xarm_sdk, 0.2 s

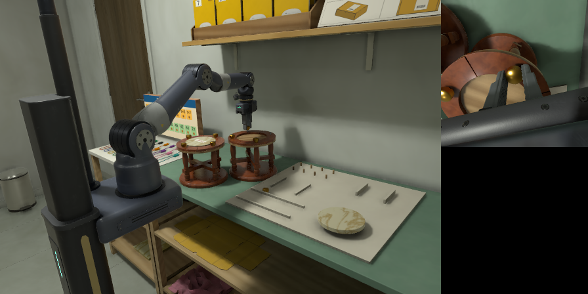R 719 106 204, 0 0 -100, 100 9 0, 24. Base. Camera -380 -884 583, 64 70 -31, 72 -69 -7
arm.set_servo_cartesian([719.2, 106.4, 204.4, 180.0, -0.2, 95.0])
arm.set_gripper_position(188)
base.move(0.0, 0.0, 0.0)

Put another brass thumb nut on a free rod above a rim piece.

arm.set_servo_cartesian([719.2, 106.4, 199.5, 180.0, -0.2, 95.0])
arm.set_gripper_position(0)
base.move(0.0, -0.1, 0.0)
